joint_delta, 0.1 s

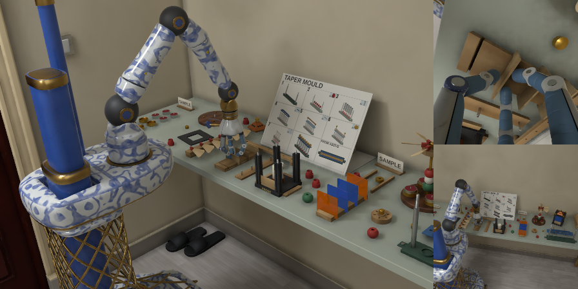R joints 12 34 -3 120 4 25 -18, 441 -95 42, 0 0 -100, 100 1 0, 20, tips 0 -17 146, 16 9 147, -16 10 146. Torso joints 532. Base. Camera -662 -1449 891, 55 72 -42, 77 -63 -8

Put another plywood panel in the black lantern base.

R500500500500500500500492t500505500i496498500m503498500 B500500500
